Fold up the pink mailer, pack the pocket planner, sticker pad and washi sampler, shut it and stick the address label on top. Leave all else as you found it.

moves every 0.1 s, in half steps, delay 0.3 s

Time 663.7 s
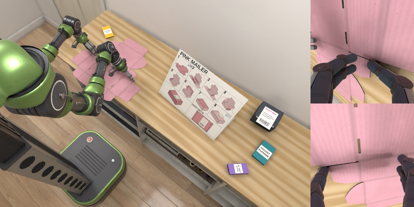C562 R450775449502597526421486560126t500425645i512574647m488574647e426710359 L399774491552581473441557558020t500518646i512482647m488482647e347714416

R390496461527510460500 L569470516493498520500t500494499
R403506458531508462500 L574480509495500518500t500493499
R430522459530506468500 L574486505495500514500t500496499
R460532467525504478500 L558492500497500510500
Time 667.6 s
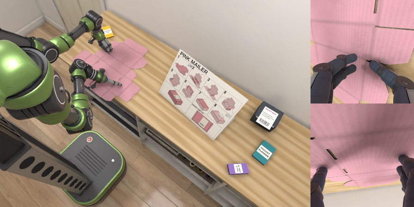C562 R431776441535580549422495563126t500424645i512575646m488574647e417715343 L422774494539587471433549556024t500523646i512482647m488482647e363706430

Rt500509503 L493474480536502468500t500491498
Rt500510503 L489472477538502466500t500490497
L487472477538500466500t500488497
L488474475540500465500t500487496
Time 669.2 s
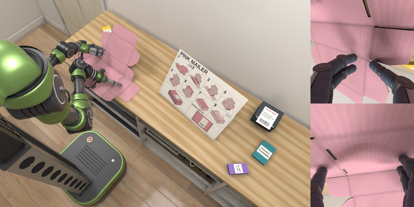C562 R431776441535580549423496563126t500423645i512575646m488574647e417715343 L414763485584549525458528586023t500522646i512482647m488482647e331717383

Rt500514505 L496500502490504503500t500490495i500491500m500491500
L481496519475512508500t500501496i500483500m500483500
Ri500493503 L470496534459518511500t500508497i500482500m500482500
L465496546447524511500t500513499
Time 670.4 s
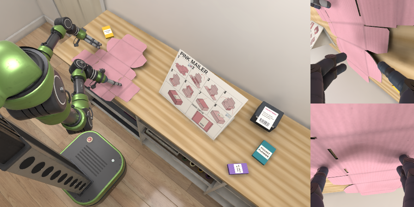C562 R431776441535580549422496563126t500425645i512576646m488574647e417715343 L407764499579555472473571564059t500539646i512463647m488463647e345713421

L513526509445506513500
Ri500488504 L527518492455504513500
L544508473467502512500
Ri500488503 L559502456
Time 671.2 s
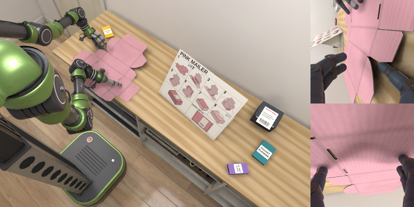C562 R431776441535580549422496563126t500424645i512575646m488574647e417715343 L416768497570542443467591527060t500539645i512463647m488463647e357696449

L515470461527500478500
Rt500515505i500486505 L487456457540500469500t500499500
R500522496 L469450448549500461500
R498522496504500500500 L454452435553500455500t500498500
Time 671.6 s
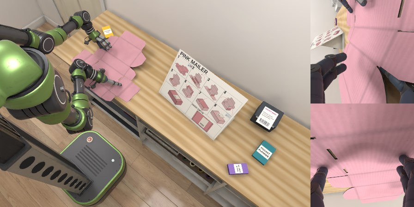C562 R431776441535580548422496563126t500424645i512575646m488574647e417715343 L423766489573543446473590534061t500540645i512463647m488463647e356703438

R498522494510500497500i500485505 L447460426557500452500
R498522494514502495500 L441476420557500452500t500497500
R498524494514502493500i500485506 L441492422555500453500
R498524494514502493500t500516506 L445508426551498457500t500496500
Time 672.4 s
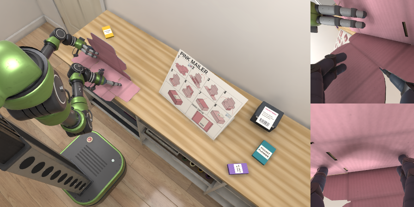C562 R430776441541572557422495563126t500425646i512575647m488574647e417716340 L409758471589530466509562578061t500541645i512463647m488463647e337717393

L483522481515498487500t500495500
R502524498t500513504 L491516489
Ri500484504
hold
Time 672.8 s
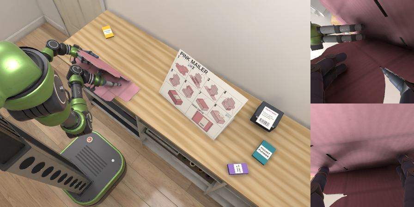C562 R430776441542570558422494563126t500426646i512574647m488574647e417716339 L404762465593522471516546587060t500539646i512463647m488462647e336717385

L502502502494500504500m500500499
Rt500513504 L511490515483500511500
Rt500512504 L518482525475498518500
L519484523477498517500
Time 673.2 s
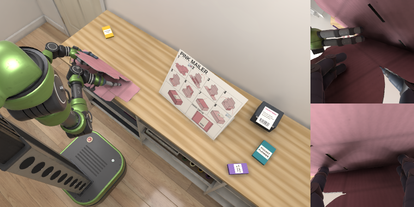C562 R430776441542570558422494563126t500426646i512574646m488574647e417716339 L404762465593522471517545588060t500539646i512463647m488462647e336717384

hold
hold
Lt500499500
hold
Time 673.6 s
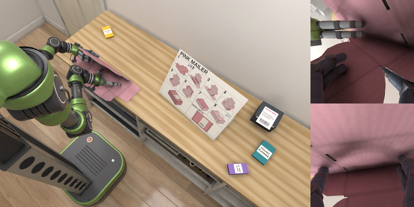C562 R430776441542570558422495562126t500426646i512574646m488574647e417716339 L407760468591526469512555583058t500537646i512463647m488462646e336717388

Rt500512505 L500502502498500502500
Ri500485505 L515494517485500511500t500500499
Rt500511505 L533486540466500526500t500501500
Rt500511504 L548484565451500539500
L551492581443498546500t500502500
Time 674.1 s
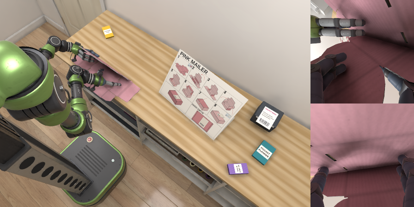C562 R430776441542570558422495562126t500426646i512573647m488574647e417716340 L407759469591527468512557581058t500537645i512463647m488462646e336717390

L529510584447498545500
Rt500511503 L493530578456498537500
Ri500486504 L458542565466502524500
L436548554475504508500
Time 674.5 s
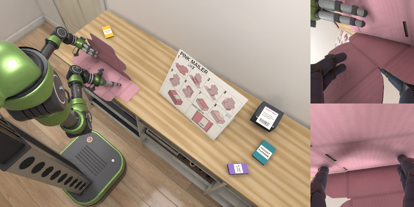C562 R430776441542570558422495562126t500426646i512573647m488574647e417716339 L414758479584536459497578562059t500539645i512463647m488462646e342716409

Rt500510503 L434530528482504503500
L440506496486502503500
L456484465487502509500
L474472442485500511500
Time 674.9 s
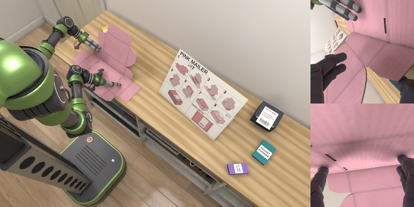C562 R430776441542570558422495562126t500425645i512573647m488574647e417716339 L406765488580536452490587549060t500539645i512463647m488462646e344712424

Ri500487504 L494470433485500513500
L515474429483500513500
Rt500510504 L534482434487500513500
L552488439493500514500
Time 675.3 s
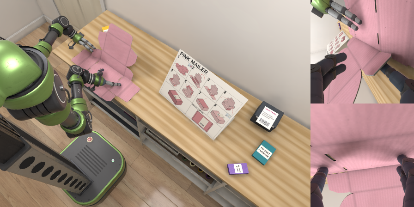C562 R430776441542570558422495562126t500425645i512573647m488574647e417716339 L400762483578536450487589543061t500540645i512463647m488462646e342713419

L563498452501500512500t500499501
Ri500488504 L570504464505498510500
Rt500510504 L569512480505498510500t500498501
L565514494505498508500
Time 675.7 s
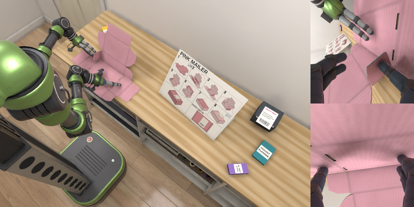C562 R430776441542570558422495562126t500425645i512573647m488574647e417716339 L405760473576539448479590538061t500540645i512463647m488462646e343715412

Rt500510504 L554516503506498506500t500499500
L542514509
L526512508t500500499
Ri500488504
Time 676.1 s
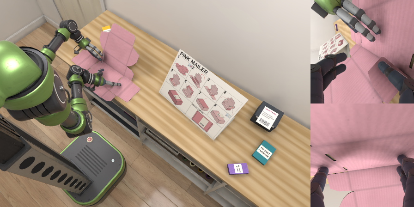C562 R430776441542570558422495562126t500425646i512573647m488574647e417716339 L416761469574545450474588540059t500538646i512463647m488462646e346715412

L490496499498500498500t500501499
L464486492496502496500
Ri500489504 L436480496495502492500
Rt500509503 L417482509491502489500t500501500
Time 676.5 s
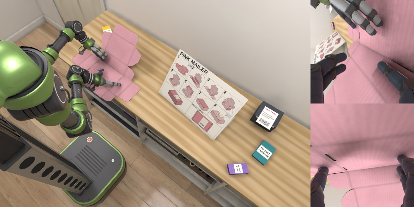C562 R430776441542570558422495562126t500425646i512573647m488574647e417716339 L420763470574546451473587541059t500538645i512463647m488462646e347715413

L414488527493502488500
L421496543497504488500
R504510496 L419506539496502494500
R504490496 L406516522492502501500
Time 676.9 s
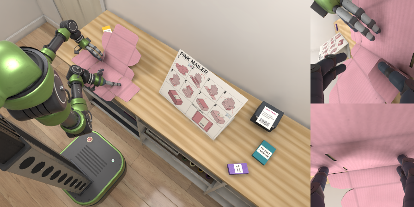C562 R430776441542570558422495562126t500426646i512574647m488574647e417716339 L408760471575540448478590538059t500539645i512463647m488462646e343715412

R506480498491502509500t500508503 L388522493485500509500
R510472501485500513500 L376524464483500513500
R518472503475500518500t500498500i500498501 L372524438483500513500
R526482504467500522500t500493498i500507498 L373524422485502513500
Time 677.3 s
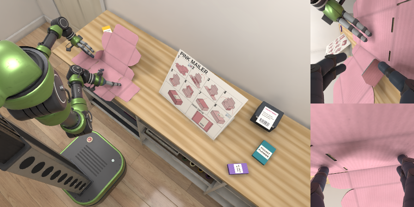C562 R430775441541571557422495563122t500431648i512568649m488574647e417716339 L394762476576537446480592535060t500539645i512463647m488462646e341715415

R538490506462500524500t500493497i500509496 L395530423481502515500
R545496511458500525500i500508497 L424540433473502516500
R547500511458498525500 L455552449469500518500
R545500513458498527500t500499499 L476562462467500520500
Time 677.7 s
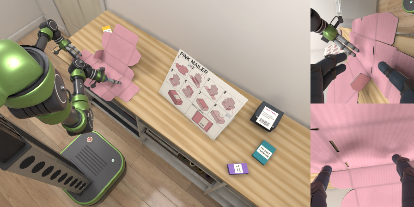C562 R433772441533583545423496563126t500427647i512569649m488574647e418715343 L374766466573538443473593526060t500539645i512463647m488462646e337716408

R536506508462498524500 L490552475473500516500
R526512506467500522500 L497534484
R514520501477500515500
R506522498
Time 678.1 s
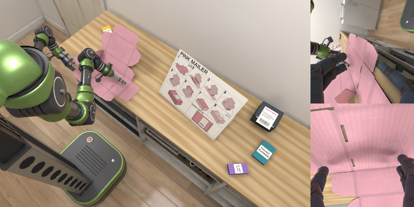C562 R440773443519595524423499563126t500425645i512574647m488574647e420712354 L368774459570534437464593510060t500539645i512463647m488462646e337716409

R502526498494500504500
R500526498
R500524498i500499500
hold
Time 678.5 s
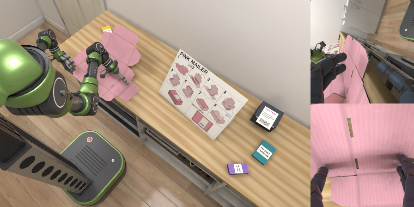C562 R442776443513598515423501563126t500425645i512574647m488574647e422709361 L368776458569533436462592507060t500539645i512463647m488462646e337716410

R498520498 L500500500
Rt500500501i500497501
hold
hold
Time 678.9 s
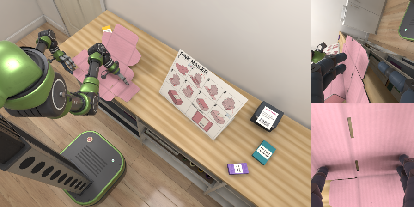C562 R442777443511598515422498563126t500425645i512576646m488574647e422709361 L368776458569533436462592507060t500539645i512463647m488462646e337716411

R500520496i500497502 L525500478
Rt500502501 L553500453
L585500427
L598494416
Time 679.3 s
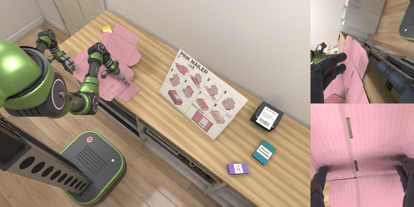C562 R442777443510598515422498563126t500424645i512575646m488574647e422709361 L368776458569533436462592507060t500539645i512463647m488462646e337716410

Rt500502501i500496502 L581478427
L554460445502500502500
Rt500502500 L528446470506500500500
Ri500495502 L515440485510500501500t500500501
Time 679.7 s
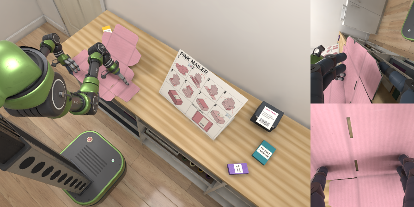C562 R442777443511598515422499563126t500424646i512576646m488574647e422709361 L382775446568534436462592508060t500539645i512463647m488462646e338717399

Rt500503500 L514440499514500497500
L515442509516500497500
Rt500503501i500494502 L521446517516502497500t500494500
Rt500503502i500494503 L527450524518502497500t500493500
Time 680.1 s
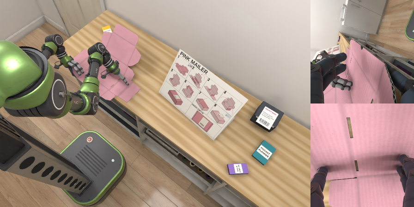C562 R442777443510598515422498563126t500424645i512575646m488574647e422709361 L385767442568537437461591512064t500544646i512463647m488462646e337717392

Ri500493503 L532458530518502497500t500491500
L536466536518500497500t500490499
L536478538518500497500
Rt500504502i500493503 L535488540518500497500t500492499
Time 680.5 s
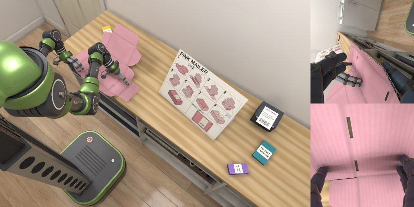C562 R442777444510598516422498563126t500424645i512575646m488574647e422709361 L388760445568542440462590520065t500544646i512463647m488462646e337717391

Ri500492503 L534496538516500497500
L532502536514500497500
L528508532514500497500
Ri500491503 L524512528512500497500t500498500
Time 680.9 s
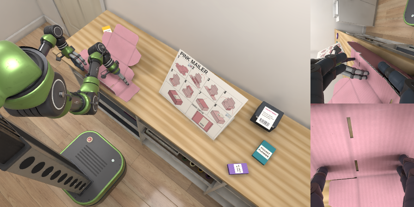C562 R442777444511598515423498564126t500424645i512576646m488574647e422709361 L394757451569547445464588529057t500537645i512463647m488462646e338717394

L521514523510500499500t500501500
L517512519
Ri500491504 L511510515t500503500
Lt500504501
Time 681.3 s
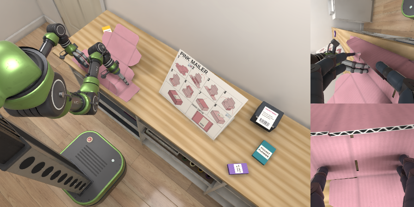C562 R442777444511598516423498564126t500424645i512575646m488574647e422709361 L397758455569549447464587534055t500534645i512463647m488462646e338717396

Ri500490504 Lt500505501
L500500502t500505501
L492494493498500500500t500506500
L481488483494500500500t500506500
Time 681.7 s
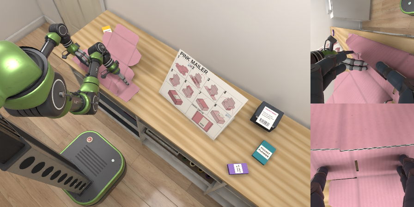C562 R442777444511598515423498564126t500425646i512575646m488574647e422709361 L399759456569550448464587535056t500535645i512463647m488462646e339717398

Ri500489504 L470486470488500501500t500506500
Rt500504502 L463490460482500501500t500505500
L459500455480500503500
Rt500505501 L455512459478500503500
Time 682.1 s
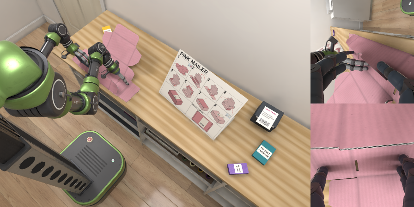C562 R442777444511598515423498564126t500425646i512575646m488574647e422709361 L396758454570548447464587533060t500539645i512463647m488462646e338717396

Ri500488503 L445526486482500503500
L437536514486502501500t500500501
L450530527t500498500
Ri500487504 Lt500497500
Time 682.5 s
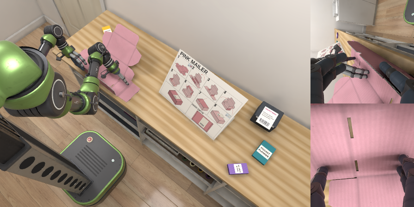C562 R442777444511598516423498564126t500425645i512575646m488574647e422709361 L389759448569543442463590523063t500542645i512463647m488462646e337717392

Ri500487505 L488508507
Rt500505503 L496502500500500502500
Ri500487505
hold
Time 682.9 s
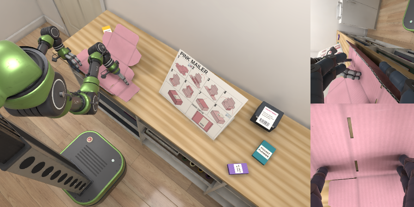C562 R442777444510598515423498564126t500424644i512575645m488574647e422709361 L383762451569541440463591520061t500540646i512463647m488462646e338717396

Ri500486505 L489508513505500492500
Rt500506502 L468522536513502481500
L464522554516504475500
L484506561
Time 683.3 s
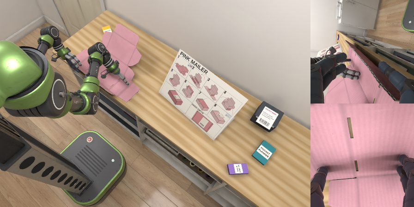C562 R442777444511598515423498564126t500424645i512575646m488574647e422709361 L383762451568541440463591520060t500540646i512463647m488462646e338717396

L518486557507502490500
R498520494i500485506 L547472545
Rt500506503 L564470528
L575472511
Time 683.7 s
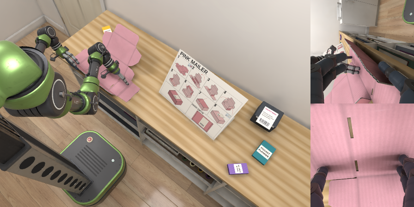C562 R442777444511598515423498564126t500425645i512575646m488574647e422709361 L379765459572537441474593526060t500540646i512463647m488462646e338717403

Ri500485505 L577478489502498502500t500499500
L574486469506498504500
L563496452508498507500
L550504441507500508500
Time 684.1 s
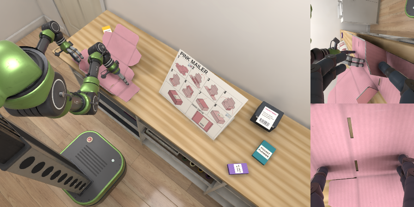C562 R442776444511598516423498564126t500425646i512575647m488574647e422709361 L390760463572538442474592528061t500540646i512463647m488462646e339716406

Ri500485504 L536510438507500508500t500498500
L522516437507500508500
L511518447
L503516456504500504500
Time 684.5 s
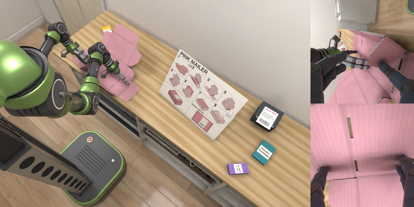C562 R442776444511598516423498564126t500424646i512574647m488574647e422709361 L399760455570543444469590531060t500539646i512463647m488462646e339717399

Rt500507502 L498512470
Ri500484505
L500498506498500498500
L502488532496500496500
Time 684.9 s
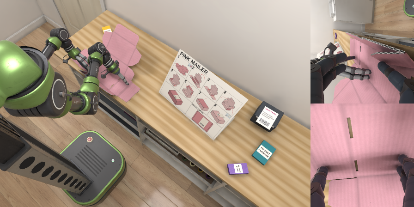C562 R442777444511598515423498564126t500424646i512575646m488574647e422709361 L400762448569547445467588534059t500538646i512463647m488462646e337717392

L492480560494500494500t500501500
Ri500483505 L477478579491500489500
L459484580491500489500t500501499
L441492568491500489500t500501500
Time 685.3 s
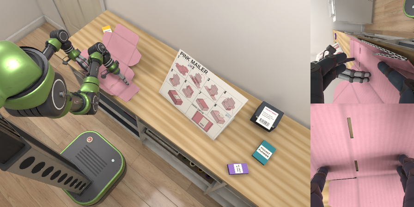C562 R442777444511598516423498564126t500425645i512575646m488574647e422709361 L400762449570546444468589533059t500538646i512463647m488462646e338717395

Rt500507503 L445500549
L462502526
Ri500483505
Ri500483505 L494500502
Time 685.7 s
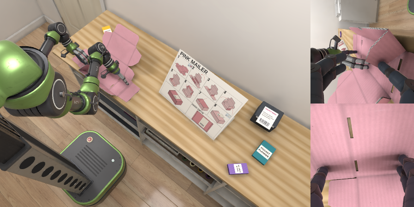C562 R442777444510598515423498564126t500425645i512575646m488574647e422709361 L393759461572539442473592528060t500539645i512463647m488462646e340717405

hold
Ri500482506
hold
L491502511504500502500t500492500i500508500m500507501
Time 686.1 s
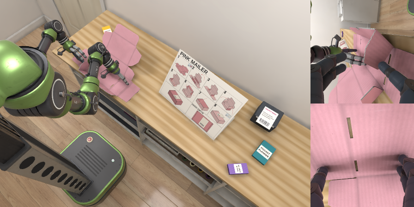C562 R442777444511598516423498564126t500424645i512575646m488574647e422709361 L390760463572538442474593528060t500539646i512463647m488462646e339716406

L470504536513500509500t500488500i500512500m500512501
L450510565525498518500t500488500i500513500m500512501
L434516588533496522500t500488500i500512500m500512500
L431524600536496526500t500494499i500505499m500505499
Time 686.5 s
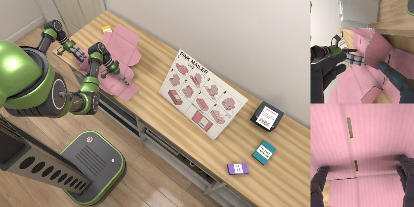C562 R442777444511598516423498564126t500425645i512575646m488574647e422709361 L389760465572540443473592529049t500533646i512468647m488467647e339716407

Rt500508504 L433532604538496531500t500498500i500503500m500503500
Ri500481506 L441540600536496530500t500495499i500505499m500504499
Ri500481505 L452548589530496530500t500487496i500511497m500511497
Rt500508503 L468548568523496523500t500498500i500502500m500502500
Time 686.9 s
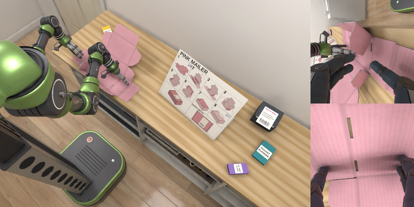C562 R442777444510598516423498564126t500424645i512574647m488574647e422709361 L378764480566558453461580545029t500523645i512478647m488477647e339715413

L485538539i500498501
L499526514
L508516497
L513510491
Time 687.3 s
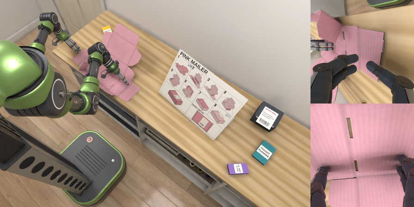C562 R442776444511598515423498564126t500424646i512574646m488574647e422709361 L372771493558572463450568554019t500519644i512483646m488482646e340714418

Ri500481506 L515506487i500499500
Rt500509502 L515498487
L513490489496500496500
L511478491493502492500
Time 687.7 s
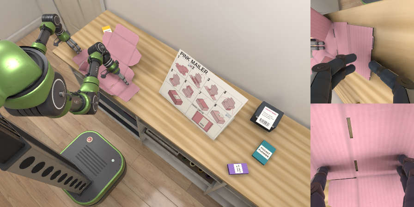C562 R442776444511598515423498564126t500425646i512574646m488574647e422709361 L373773493558573465449566555023t500521645i512481647m488480647e340714417

L511468491487502483500
Rt500507503 L515460489481504479500
L519458483476506472500t500493499
L527458478472506466500t500490499
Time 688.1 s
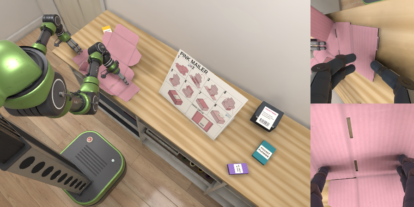C562 R442776444510598516423498563126t500426645i512574647m488574647e422709361 L374772491559572463450568554029t500526646i512480647m488480647e340714417

L536462470470506464500t500488498
Rt500505502i500485504 L542470465470506464500t500487498
Rt500504502i500489503 L545482461472508466500t500490499
Rt500503502i500490503 L538494464476506472500
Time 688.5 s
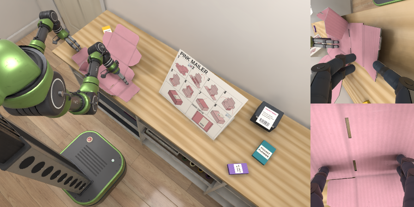C562 R442776444510598516423497563126t500428646i512568649m488574647e422709361 L376763490568557454463581545027t500524646i512480647m488480647e339713422

Rt500502501i500491503 L526498474t500505503
Ri500491503 L502502494491502489500t500510504
Rt500501500i500492503 L469506522493502492500t500513504
Rt500499500i500493503 L441520546493502492500t500515505
